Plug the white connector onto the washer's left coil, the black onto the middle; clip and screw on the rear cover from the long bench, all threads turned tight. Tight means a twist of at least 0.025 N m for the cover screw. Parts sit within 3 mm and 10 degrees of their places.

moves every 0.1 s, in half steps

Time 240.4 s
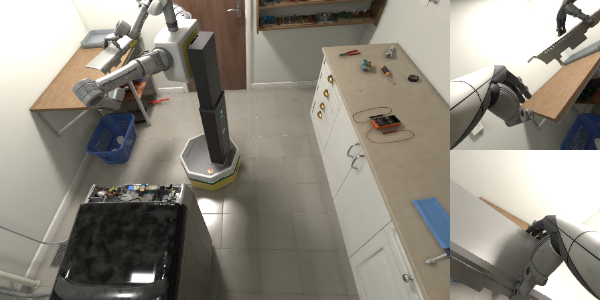C551 R271712674475597507408474530104t507477628i526616632m507614634r489615630e357650736 L278732577449576539560565453021t516468634i526431635m507431635r489457571e327659475

R504514500t494540507
Rt494540507
Rt494541507
Rt494541507 L503498501
Rt494541507
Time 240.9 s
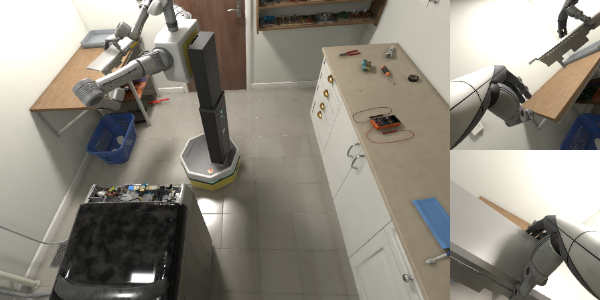C551 R271714674475597507408474529104t507477627i526615632m507613634r489615631e356651736 L278732577449576539560565453021t516468634i526431635m507431635r489457571e327659475

Rt494541507
Rt494541507
R503496503t494541507 L503498503
Rt494541507
Rt494541507
Rt494541507
Rt495541507
Rt495541507
Rt495540507
Rt495540507
Rt495540507
Rt495540507
Rt495540507
Rt495540507r500487503
Rt495540507 Lt500499500i500497501m500499500
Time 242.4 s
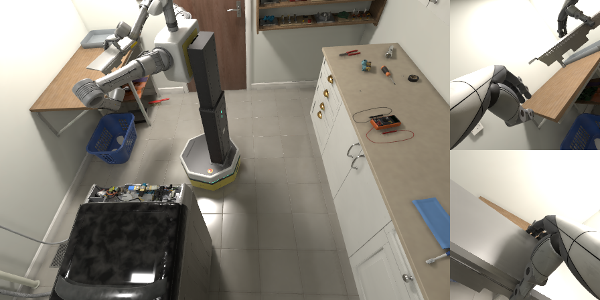C551 R271714674475597507408474529104t507477627i526615632m507613634r489615631e356651736 L278732577449576539560565453021t516468634i526430635m507431635r489457571e327659476

Rt495540507r500488503 Lt502490500i501483502m500488504r500501504
Rt495540507r500489503 Lt507461491i503449494m500463505r499496528
Rt495540507r500490502 Lt512440477i503433481m499429493r496458556
Rt495540507r500492502 Lt513440468i501439473m498422475r493401539
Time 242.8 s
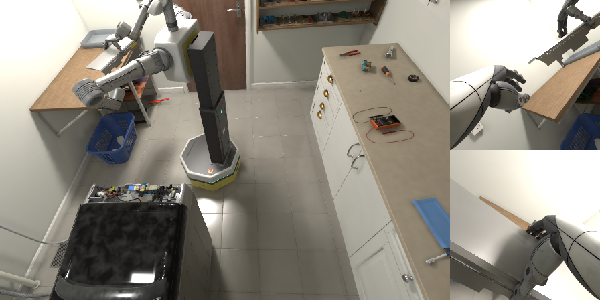C551 R271714674475597507408474529104t507477627i526615632m507613634r489615631e356651736 L278732577449576539560565453033t524423623i529372626m507377638r487439618e327659476

Rt495540507 Lt509461473i500463475m498443471r493393505
Rt495540507r500491502 Lt504485488i500484485r496427477
Rt495540507 Li499497496r499480487
Rt495540507 Lt499503500i494518515m499515512r500499499
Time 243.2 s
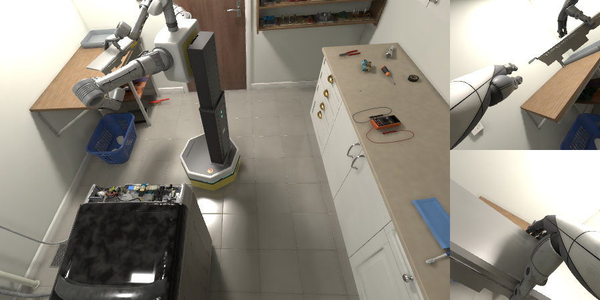C551 R271714674475597507408474529104t507477628i526615632m507613634r489615631e356651736 L278732577449576539560565453040t530398605i528348608m505336612r481347609e327659476

Rt495540507 Lt497517500i490552530m499563524r501535520
Rt495540507 Lt495536492i491585526m500604497r505587509
Rt495540507i498471504 Lt494547485i495576512m502595460r508602468
Rt495540507 Lt496536485i500549500m503553446r506571446
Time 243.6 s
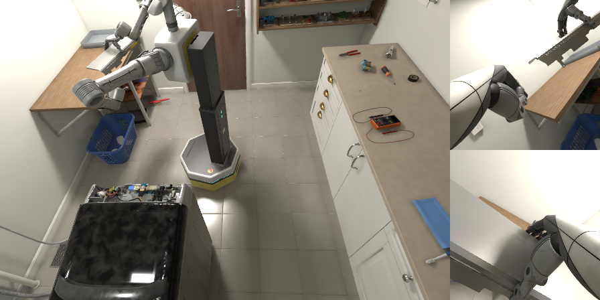C551 R271714674475597507408474529104t507477627i526615632m507613634r489615631e356651736 L278732577449576539560565453000t524438597i517430638m506447602r488448604e327659476

Rt495540507 Lt498520486i502525496r503524456
Rt495540507 Lt499508495
Rt495540507m499487500 Lt500505497m500500497r500500494
Rt495540507 Lt500502499i500504499m500500499r500500496 B500500501
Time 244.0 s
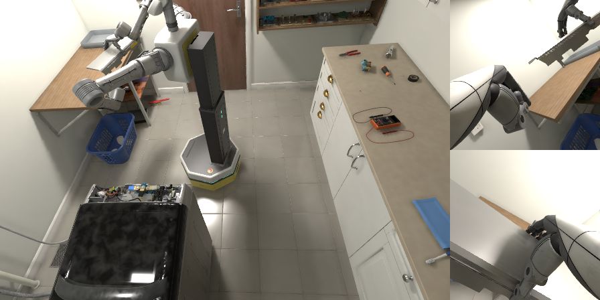C551 R271714674475597507408474529104t507477628i526615632m507613634r489615631e356651736 L278732577449576539560565453000t523452587i519446635m507453581r489457574e327659476

Rt495540507 Li500504499 B501500504
Rt495540507 Li500503499 B502500510
Rt495540507 Li500500501 B503500517
R503498501t495540507 L503498501 B504501523
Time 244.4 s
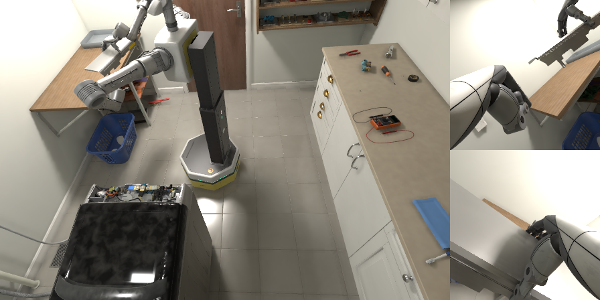C551 R268714669475597506407474526104t507477627i526615632m507614634r489615631e352651734 L278732572447576537562565455000t523452587i519448634m507453581r489457572e330659473

Rt495540507 B506501529
Rt495540507 B507501535
Rt495540507i498470504 B508501541
Rt495540507 B509502546
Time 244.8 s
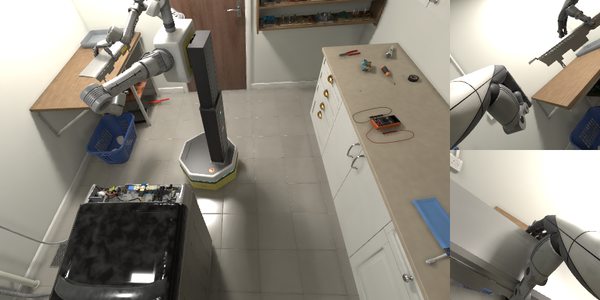C551 R258714653475597504405474516104t507477627i525615632m507614634r489615631e337651727 L279732557444576531566565462000t523452587i519449634m507453581r489457572e340659465

Rt495540507 B510502552
Rt495540507 B511502557
Rt495540507 B511502561
Rt495540507 B512502566
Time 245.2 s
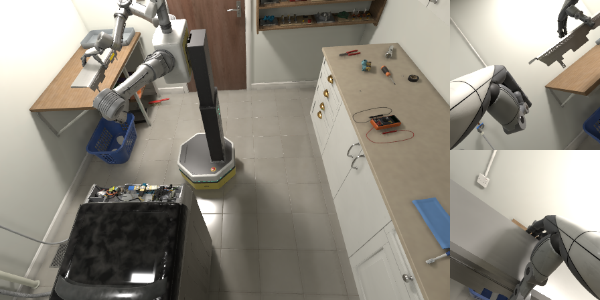C551 R247714624474597499403474499104t507477627i525615632m507614634r489615631e313651712 L284732534439576521572565474000t523452587i519449634m507453581r489457572e359659454

Rt495540507 B513503570
Rt495540507 B514503574
Rt495540507 B515503577
Rt495540507 B515503579
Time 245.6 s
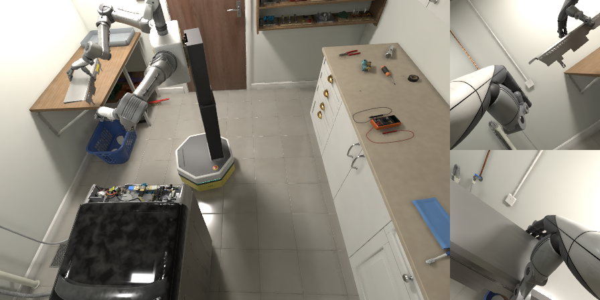C551 R241714586475597494406474478104t507477627i525615632m507614634r489615631e286651686 L296732506436576508576565491000t523452587i519449634m507453581r489457572e386659444

Rt495540507 B516503582
Rt495540507 B516503585
Rt495540507 B516503586
Rt495540507 B516504587
